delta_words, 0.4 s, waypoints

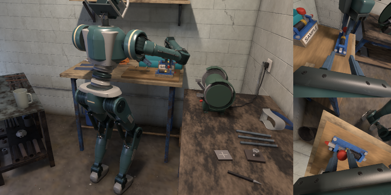R 188 500 1713, 0 100 1, -88 0 -48, 28. L 37 485 1736, 80 59 -12, -14 -1 -99, 44. Base. Camera 1424, 1 41 91, 100 -2 0

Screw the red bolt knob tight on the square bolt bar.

R right 0 ccw 47 open 11 B500500500
